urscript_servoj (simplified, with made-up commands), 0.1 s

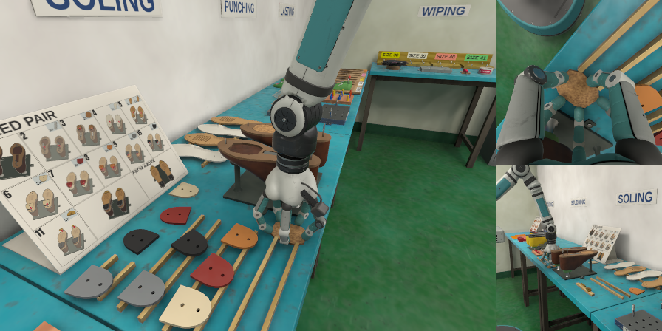R joints 15 38 124 -1 18 -4, 459 -107 817, 0 -1 -100, 99 -17 0, 61, tips 0 -40 146, 31 -10 146, 24 32 146, -21 29 146, -32 -10 146. Torso joints 719. Base. Camera 356 332 1209, 36 -80 -48, -92 -40 -1
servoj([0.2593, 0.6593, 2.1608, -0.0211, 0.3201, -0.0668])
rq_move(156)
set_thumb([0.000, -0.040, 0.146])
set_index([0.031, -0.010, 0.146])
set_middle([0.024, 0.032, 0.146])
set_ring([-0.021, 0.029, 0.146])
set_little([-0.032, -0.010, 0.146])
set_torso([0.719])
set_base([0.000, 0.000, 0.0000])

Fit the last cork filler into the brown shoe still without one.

servoj([0.2587, 0.6477, 2.1633, -0.0211, 0.3288, -0.0664])
rq_move(181)
set_index([0.026, -0.008, 0.144])
set_middle([0.022, 0.030, 0.145])
set_ring([-0.019, 0.026, 0.145])
set_little([-0.027, -0.009, 0.144])
